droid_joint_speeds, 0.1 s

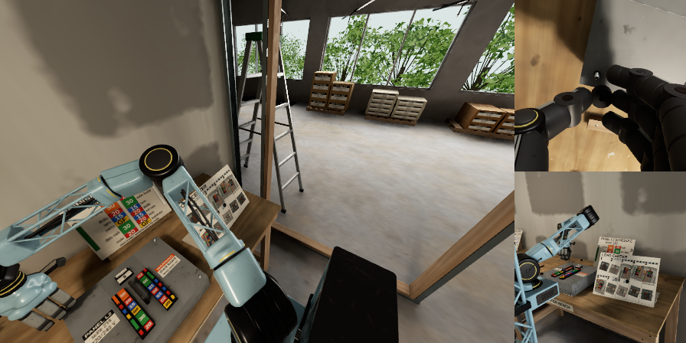R joints 20 62 77 100 -64 74 -119, 660 307 142, 0 0 -100, -98 -21 0, 19, tips 0 -21 176, 30 15 177, 0 22 179, -30 14 177. Torso joints 525. Base. Camera -12 129 835, 44 -70 -56, -84 -53 0

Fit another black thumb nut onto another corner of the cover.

[0.00, 0.00, 0.00, 0.00, 0.00, 0.00, 0.00, 0.97, 0.000, 0.000, 0.000, 0.000, 0.000, 0.000, 0.000, 0.000, 0.000, 0.000, 0.000, 0.000, 0.000, 0.000, 0.000, 0.00]
